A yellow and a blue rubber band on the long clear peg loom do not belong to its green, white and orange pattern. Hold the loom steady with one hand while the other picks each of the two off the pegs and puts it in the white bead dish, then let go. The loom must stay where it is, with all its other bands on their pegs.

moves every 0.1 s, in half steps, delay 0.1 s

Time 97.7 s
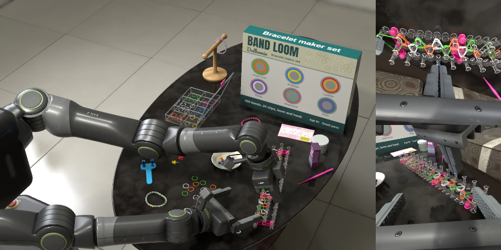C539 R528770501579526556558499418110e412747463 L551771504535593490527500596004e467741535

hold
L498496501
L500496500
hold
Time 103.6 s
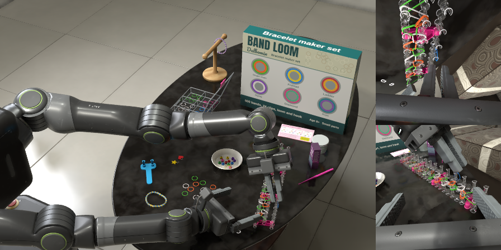C539 R528770501579526556558499418110e412747463 L550769501519584448594470485008e469735545

L493508497
L493506497
L494504499
L494504499
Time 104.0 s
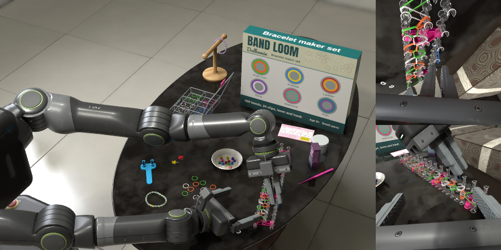C539 R528770501579526556558499418110e412747463 L550771500519584448594470485008e469737545

hold
hold
hold
L496500500
hold
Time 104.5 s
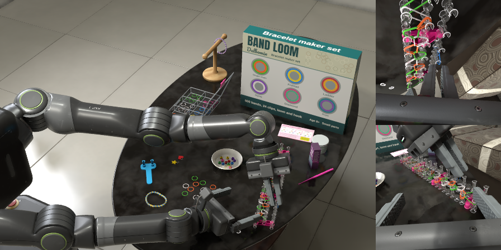C539 R528770501579526556558499418110e412747463 L550771500519584448594470485008e469737545

L496500500
L497502502
hold
hold
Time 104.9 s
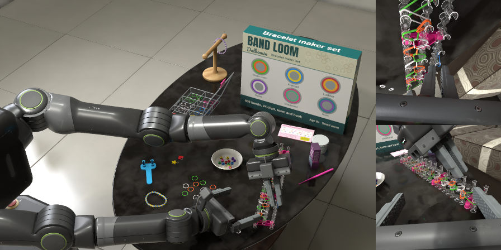C539 R528770501579526556558499418110e412747463 L550772500519584448594470485008e469737545

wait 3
L494498499
L494498499500500500492
hold
L494498499
hold
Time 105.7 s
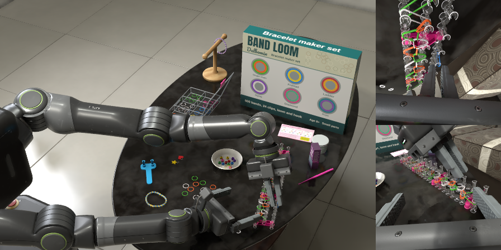C539 R528770501579526556558499418110e412747463 L550772500519584448594470485008e469737544

hold
hold
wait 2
L496496500
L496494500
